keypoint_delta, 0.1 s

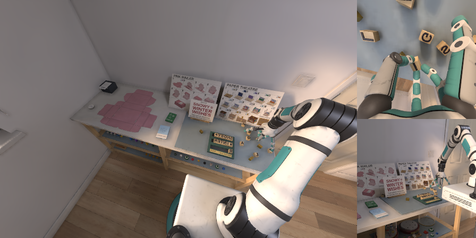R 592 764 434, 0 100 0, 77 0 63, 25, tips 0 -20 147, 100 -33 139, 11 15 146, -13 18 147, -101 -33 139. Base. Camera 828, 0 78 62, 100 0 0

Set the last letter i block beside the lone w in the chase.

R457485489514499501484500489t500504498i500500500m498499499r503495498l502501501
